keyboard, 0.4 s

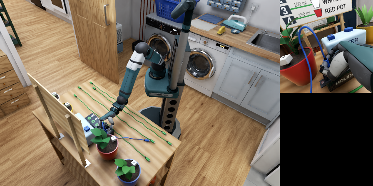R -175 973 667, 7 52 -85, -99 -8 -13, 2, tips 19 34 106, 19 58 108, 6 45 63. Base. Camera 1038, 3 69 73, 100 -4 0

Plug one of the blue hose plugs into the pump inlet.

> d1 f8 w1 x2
